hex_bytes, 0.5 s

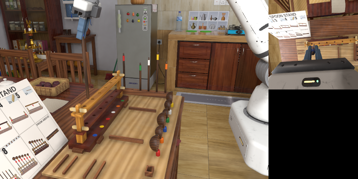R -189 111 818, -32 95 8, 27 1 96, 11. Base. Camera 542, 0 36 93, 100 1 0

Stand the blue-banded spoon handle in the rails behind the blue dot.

7E26FD8FE7F58187FDFFF800800800
